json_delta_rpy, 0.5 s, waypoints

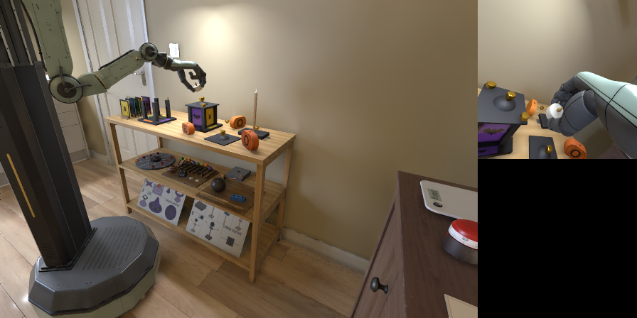R 537 241 1032, 44 16 -88, 82 32 47, 29, tips 20 30 149, 31 79 150, 8 79 150, -14 52 67. Base. Camera 597 -972 1185, 12 90 -42, 99 -12 3

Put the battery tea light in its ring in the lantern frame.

{"arm": {"position": {"x": -0.1, "y": 0.0, "z": 0.2}, "grip": 0.12, "thumb": {"thumb_x": 1.8, "thumb_y": 16.9, "thumb_z": -4.0}, "index": {"index_x": -1.3, "index_y": -9.4, "index_z": -2.4}, "middle": {"middle_x": -0.3, "middle_y": -6.3, "middle_z": -2.1}, "ring": {"ring_x": 0.0, "ring_y": 0.1, "ring_z": 0.0}}, "base": {"forward": 26.6, "left": 3.4, "turn_left": 15.2}}
